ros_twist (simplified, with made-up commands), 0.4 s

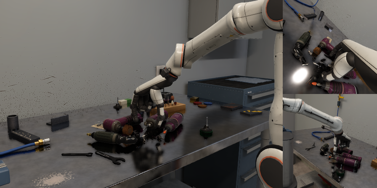R 186 -527 52, 3 1 -100, 56 -83 1, 55, tips 22 14 176, 22 118 178, 9 62 106, -14 57 94, -30 55 85. Camera 586 364 347, -38 -90 -19, -92 39 1

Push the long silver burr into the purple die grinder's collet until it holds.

twist: {linear: {x: 0.001, y: 0.000, z: 0.011}, angular: {x: -0.04, y: 0.02, z: -0.06}}
gripper: {position: 0.096}
thumb: {thumb_x: -0.003, thumb_y: -0.054, thumb_z: -0.003}
index: {index_x: 0.000, index_y: 0.055, index_z: -0.004}
middle: {middle_x: 0.000, middle_y: 0.000, middle_z: 0.000}
ring: {ring_x: 0.000, ring_y: 0.000, ring_z: 0.000}
little: {little_x: 0.000, little_y: 0.000, little_z: 0.000}
